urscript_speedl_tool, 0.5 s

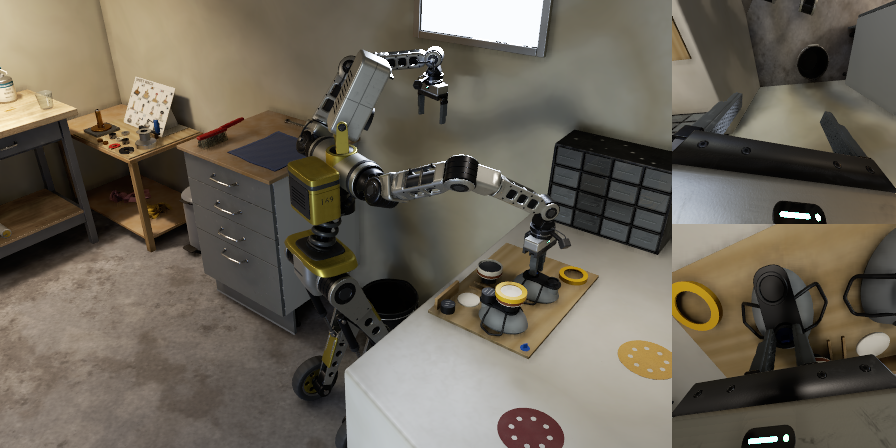R 560 1070 1540, 0 100 0, -73 0 -69, 24. L 312 788 2107, 0 100 0, -51 0 86, 110. Base. Camera 1160, -2 50 86, 100 4 0

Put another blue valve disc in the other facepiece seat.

speedl(in_tool([0.007, 0.011, -0.071, 0.00, 0.00, 0.07]), a=5) # right
rq_move(199) # right
speedl(in_tool([0.000, 0.000, 0.000, 0.00, 0.00, 0.00]), a=5) # left
rq_move(0) # left
set_base([0.000, 0.000, 0.000])
